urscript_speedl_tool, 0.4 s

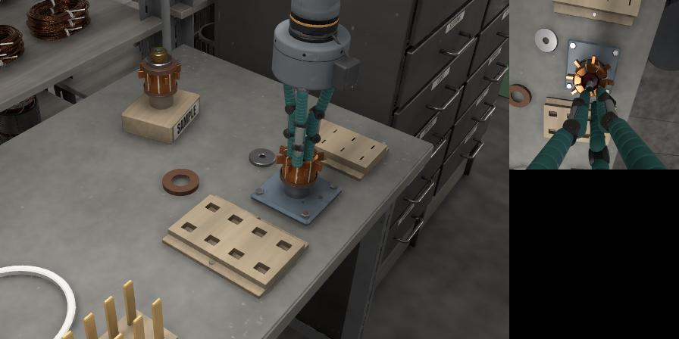R 92 584 776, 0 100 -1, 96 0 28, 12. Camera 689, 3 62 78, 100 -4 0

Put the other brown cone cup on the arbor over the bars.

speedl(in_tool([0.003, -0.006, -0.041, 0.01, -0.01, 0.01]), a=5)
rq_move(231)
